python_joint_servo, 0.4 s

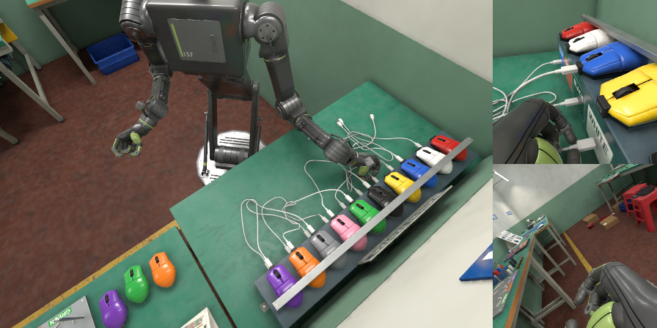R joints -24 12 -14 128 -55 -55 140, 407 -260 106, 92 16 -35, 17 -99 -1, 10, tips 17 29 107, 18 65 108, 6 43 74, -10 40 66, -22 39 59. L joints 7 15 36 93 -36 -83 110, 328 645 32, 38 43 -81, 74 -68 -2, 0, tips 16 -38 106, 18 -60 108, 6 -45 63, -10 -43 56, -22 -41 51. Torso joints 455. Base. Camera 771 296 855, -47 -13 -87, -17 98 -5
right.servo_j([-0.427, 0.214, -0.243, 2.239, -0.959, -0.956, 2.447])
right.gripper.move(0.010)
right.move_thumb(0.017, 0.029, 0.107)
right.move_index(0.018, 0.065, 0.108)
right.move_middle(0.006, 0.043, 0.074)
right.move_ring(-0.010, 0.040, 0.066)
right.move_little(-0.022, 0.039, 0.059)
left.servo_j([0.115, 0.261, 0.629, 1.622, -0.629, -1.446, 1.916])
left.gripper.move(0.000)
left.move_thumb(0.016, -0.038, 0.106)
left.move_index(0.018, -0.060, 0.108)
left.move_middle(0.006, -0.045, 0.063)
left.move_ring(-0.010, -0.043, 0.056)
left.move_little(-0.022, -0.041, 0.051)
torso.move(0.455)
base.move(0.000, 0.000, 0.000)

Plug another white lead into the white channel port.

right.servo_j([-0.382, 0.359, -0.312, 2.263, -0.726, -0.916, 2.276])
right.move_thumb(0.017, 0.029, 0.106)
right.move_index(0.018, 0.064, 0.108)
right.move_little(-0.021, 0.039, 0.059)
left.servo_j([0.114, 0.259, 0.628, 1.625, -0.629, -1.445, 1.914])
left.move_thumb(0.016, -0.039, 0.105)
left.move_index(0.019, -0.058, 0.107)
left.move_ring(-0.011, -0.043, 0.056)
left.move_little(-0.021, -0.041, 0.052)
